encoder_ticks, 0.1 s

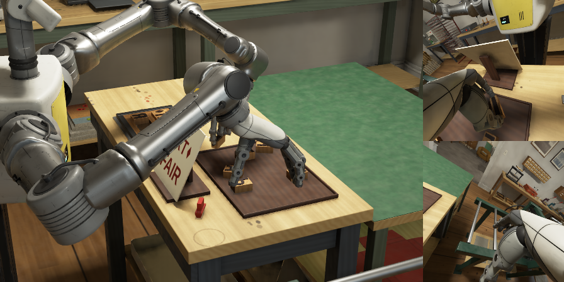R joints 61 92 -30 103 -93 82 -150, 560 -388 267, 0 0 -100, 100 0 0, 104, tips 9 -10 133, 25 112 135, 7 113 135, -11 113 131. L joints 95 64 -89 104 141 -73 -67, 525 184 85, -16 12 -98, 48 88 3, 29, tips 13 -19 134, 17 -79 135, 7 -48 68, -11 -47 60. Torso joints 636. Base. Camera 355 -1580 928, 8 90 -44, 100 -9 0
2739,3092,1704,3220,995,2979,337,104,9,-10,133,25,112,135,7,113,135,-11,113,131,3126,2771,1030,3232,3649,1219,1283,29,13,-19,134,17,-79,135,7,-48,68,-11,-47,60,636,0,0,2048

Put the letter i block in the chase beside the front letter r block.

2739,3092,1704,3221,995,2979,337,104,9,-10,133,25,112,135,7,113,135,-11,113,131,3112,2837,1035,3289,3630,1142,1195,13,14,-40,130,19,-59,130,7,-48,68,-11,-47,60,636,0,0,2048
